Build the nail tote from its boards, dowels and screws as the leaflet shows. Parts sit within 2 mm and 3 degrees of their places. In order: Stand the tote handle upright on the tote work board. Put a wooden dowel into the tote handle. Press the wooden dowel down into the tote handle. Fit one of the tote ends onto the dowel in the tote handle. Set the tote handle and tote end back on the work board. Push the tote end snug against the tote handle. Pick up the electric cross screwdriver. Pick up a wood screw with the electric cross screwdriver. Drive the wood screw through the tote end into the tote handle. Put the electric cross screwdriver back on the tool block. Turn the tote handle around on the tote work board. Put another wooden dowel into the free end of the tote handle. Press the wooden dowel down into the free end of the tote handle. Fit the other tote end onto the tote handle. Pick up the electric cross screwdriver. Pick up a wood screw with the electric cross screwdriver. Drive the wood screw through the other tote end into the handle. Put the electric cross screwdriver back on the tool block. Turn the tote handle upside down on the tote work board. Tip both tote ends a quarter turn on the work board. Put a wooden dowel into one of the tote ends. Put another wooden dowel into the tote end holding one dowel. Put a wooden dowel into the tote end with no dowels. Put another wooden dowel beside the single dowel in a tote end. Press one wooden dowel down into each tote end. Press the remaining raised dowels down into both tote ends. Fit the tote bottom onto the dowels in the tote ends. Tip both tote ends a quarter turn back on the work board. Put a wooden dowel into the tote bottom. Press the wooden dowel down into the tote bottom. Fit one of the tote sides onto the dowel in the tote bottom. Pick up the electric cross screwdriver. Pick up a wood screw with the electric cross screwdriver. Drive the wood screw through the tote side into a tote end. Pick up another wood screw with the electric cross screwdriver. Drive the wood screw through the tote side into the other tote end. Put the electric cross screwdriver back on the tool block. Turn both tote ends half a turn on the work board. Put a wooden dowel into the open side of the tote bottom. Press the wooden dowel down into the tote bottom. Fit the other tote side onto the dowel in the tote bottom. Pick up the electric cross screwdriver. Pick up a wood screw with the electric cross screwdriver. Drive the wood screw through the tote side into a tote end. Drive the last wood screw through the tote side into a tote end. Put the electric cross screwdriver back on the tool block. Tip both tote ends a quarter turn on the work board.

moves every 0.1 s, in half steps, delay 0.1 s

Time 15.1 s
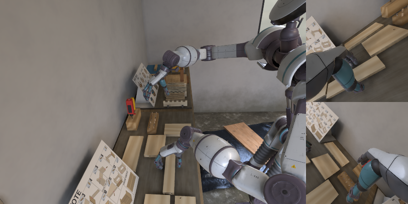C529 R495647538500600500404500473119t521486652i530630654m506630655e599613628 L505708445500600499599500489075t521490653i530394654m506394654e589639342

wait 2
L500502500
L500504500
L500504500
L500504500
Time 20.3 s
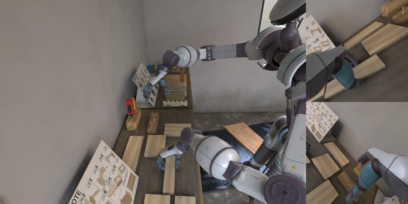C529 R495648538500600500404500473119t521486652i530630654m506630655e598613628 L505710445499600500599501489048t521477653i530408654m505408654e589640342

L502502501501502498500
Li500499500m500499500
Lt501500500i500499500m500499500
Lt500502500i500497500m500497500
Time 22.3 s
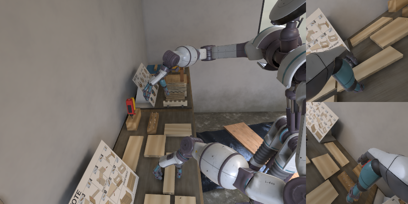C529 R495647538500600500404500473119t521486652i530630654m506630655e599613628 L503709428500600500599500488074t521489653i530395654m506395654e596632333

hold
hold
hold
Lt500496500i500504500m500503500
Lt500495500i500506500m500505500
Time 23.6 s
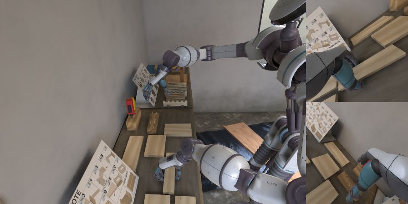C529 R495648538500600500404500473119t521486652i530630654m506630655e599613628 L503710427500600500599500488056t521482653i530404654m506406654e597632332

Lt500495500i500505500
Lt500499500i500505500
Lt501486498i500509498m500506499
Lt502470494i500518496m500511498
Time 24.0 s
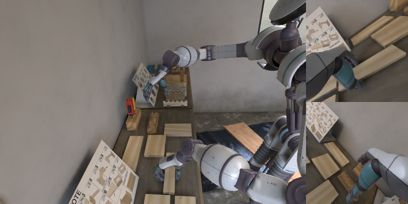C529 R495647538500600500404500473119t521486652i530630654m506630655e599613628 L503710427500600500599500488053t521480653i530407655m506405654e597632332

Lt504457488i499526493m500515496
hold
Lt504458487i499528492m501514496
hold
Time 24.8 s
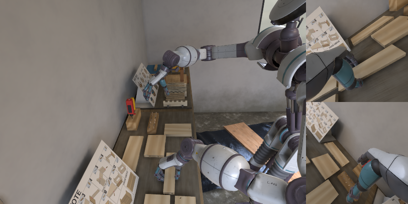C529 R495647538500600500404500473119t521486652i530630654m506630655e599613628 L503710427500600500599500488048t521477653i529409654m506408654e597632332

L499460502499500502500
L501446506496504505500
L506440515491508511500
L508444522487514516500
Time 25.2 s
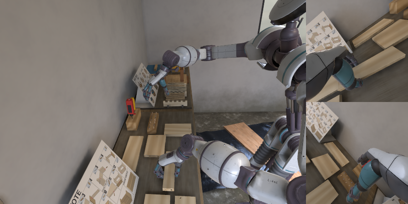C529 R495647538500600500404500473119t521486652i530630654m506630655e599613628 L503703427498600499599502488048t521477653i529409654m506408654e597629331

L510450529484520520500
L511454532481522523500
L511458534479524526500
L511456534479524526500
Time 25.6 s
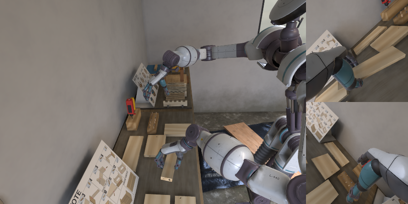C529 R495647538500600500404500473119t521486652i530630654m506630655e599613628 L504693432484598489596513475048t521477653i529409654m506408654e596628331

L512458533479524526500e492496504
L513458531480524525500
L512458530480524525500
L512460533480524525500
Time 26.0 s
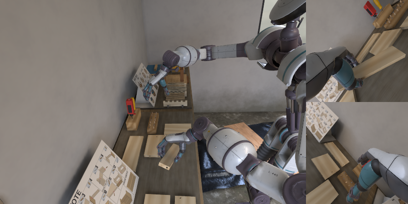C529 R495647538500600500404500473119t521486652i530630654m506630655e599613628 L505685438466592480588523459048t521477653i529409654m506408654e595628332

L511460532480524528500
L512460533480524528500
L512460530480524525500
L512458530480524525500
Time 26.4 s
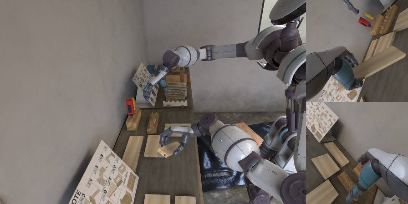C529 R495648538500600500404500473119t521486652i530630654m506630655e599613628 L507675444444579474573532439048t521477653i529409654m506408654e594628333

L510460529480524525500
L512462530480524528500
L510462529480524528500e494492498
L512466530480524525500
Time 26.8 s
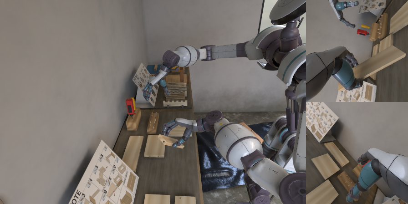C529 R495647538500600500404500473119t521486652i530630654m506630655e599613628 L508666450427563474556533424048t521477653i529409654m506408654e594628333

L511474534480524525500
L510484539479524526500
L513498544480524528500
L514508547479524526500
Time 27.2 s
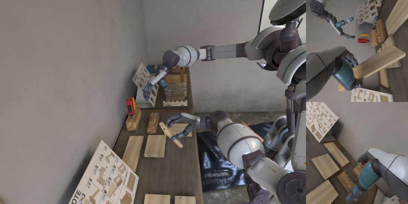C529 R495647538500600500404500473119t521486652i530630654m506630655e598613629 L510660457413545480536529412048t521477653i529409654m506408654e592628334

L512512548480524525500
L510512549480524525500e490514515
L512512548482524526500e490512515
L512512548480524528500e489512514
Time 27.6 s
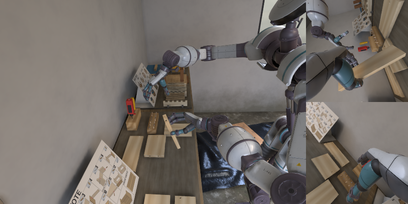C529 R495647538500600500404500473119t521486652i530630654m506630655e598613629 L512661466405529488519522404048t521477653i529409654m506408654e591632337

L512514548479524526500
L511514547480524525500
L507516539484520520500
L507522529487516516500
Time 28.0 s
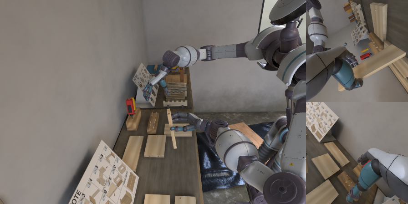C529 R495648538500600500404500473119t521486652i530630654m506630655e598613628 L514663478400507503498508400048t521477653i529409654m506408654e588635340

L503522518492510509500
L501518508496506505500
hold
hold
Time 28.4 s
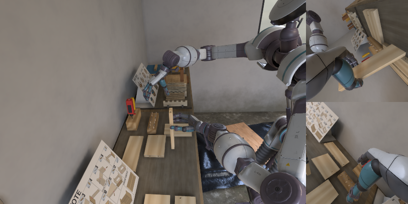C529 R495647538500600500404500473119t521486652i530630654m506630655e598613629 L515667483401500511489501401048t521477653i529409654m506408654e588638342

L503500500
hold
hold
hold
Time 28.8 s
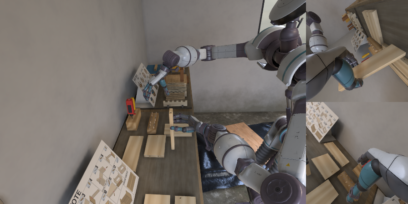C529 R495647538500600500404500473119t521486652i530630654m506630655e598613629 L515667483401500511489501401048t521477653i529409654m506408654e588638342

L500504500499500502500
L499508502
L499512502499500502500
L499510502499500502500
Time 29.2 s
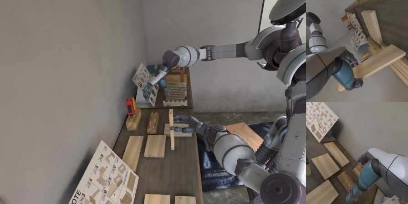C529 R495648538500600500404500473119t521486652i530630654m506630655e598613629 L515669483401499511489500401048t521477653i529409654m506408654e588638342

L500508500
hold
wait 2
L500502500
L500506500
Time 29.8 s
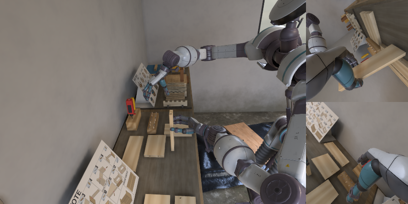C529 R495647538500600500404500473119t521486652i530630654m506630655e598613628 L515670483401499511489499401048t521477653i529409654m506408654e589639342

L500510500
L502510501e497502503
L502510501e497502503
L500510500e500504503
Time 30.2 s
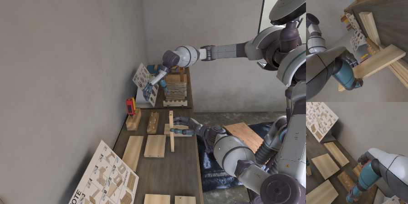C529 R495648538500600500404500473119t521486652i530630654m506630655e598613629 L515672483401499511489500401048t521477653i529409654m506408654e589640343

L500500500
hold
hold
hold
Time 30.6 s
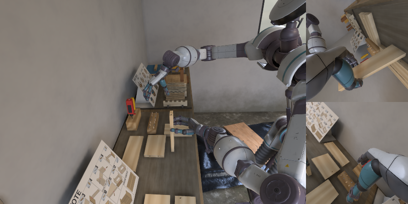C529 R495648538500600500404500473119t521486652i530630654m506630655e598613629 L515672483401499511489500401048t521477653i529409654m506408654e589640343

hold
hold
hold
hold
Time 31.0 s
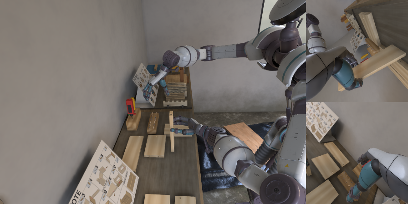C529 R495648538500600500404500473119t521486652i530630654m506630655e598613629 L515672483401499511489499401048t521477653i529409654m506408654e589640343

hold
hold
hold
hold
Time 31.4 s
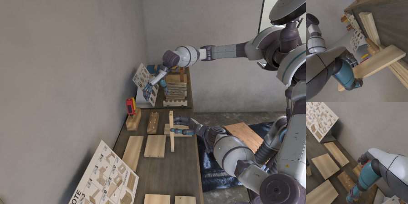C529 R495648538500600500404500473119t521486652i530630654m506630655e598613629 L515672483401499511489499401048t521477653i529409654m506408654e589640343

hold
L500504500
L500506500
hold
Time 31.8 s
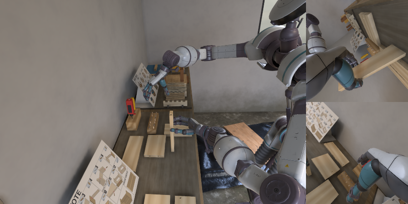C529 R495647538500600500404500473119t521486652i530630654m506630655e598613629 L515672483401499511489499401048t521477653i529409654m506408654e589640343

L500506500500500500500
Lm499515496
hold
hold
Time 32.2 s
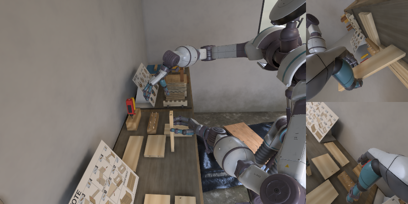C529 R495648538500600500404500473119t521486652i530630654m506630655e598613629 L515672483401498511489500401048t520477653i529409654m506408654e589641343

hold
L501506498
L501510498
hold
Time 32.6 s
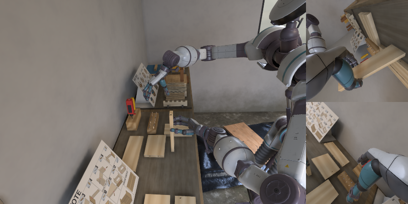C529 R495648538500600500404500473119t521486652i530630654m506630655e598613629 L515672483401498511489499401048t520477653i529409654m504408654e589641343

hold
L498508499
hold
hold
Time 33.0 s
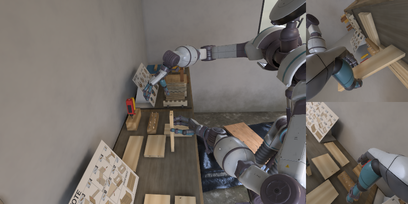C529 R495648538500600500404500473119t521486652i530630654m506630655e598613628 L515672483401498511489500401048t519477653i528409654m504408654e589641343

hold
hold
hold
L500510500
